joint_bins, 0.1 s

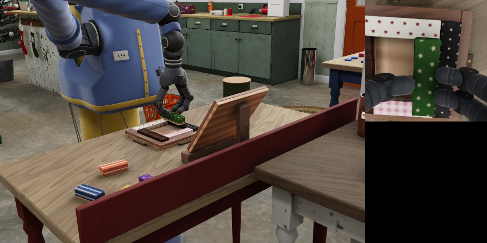R joints 121 29 -113 124 -70 22 87, 591 -83 73, -7 -2 -100, -10 100 -1, 24, tips 0 -25 159, 15 21 160, -15 21 160. Torso joints 567. Base. Camera 1803 -877 524, -78 54 -32, 58 81 -4

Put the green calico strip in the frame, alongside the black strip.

128 128 128 128 128 128 128 15 128 128 128 128 128 128 128 128 128 128 128 128 128
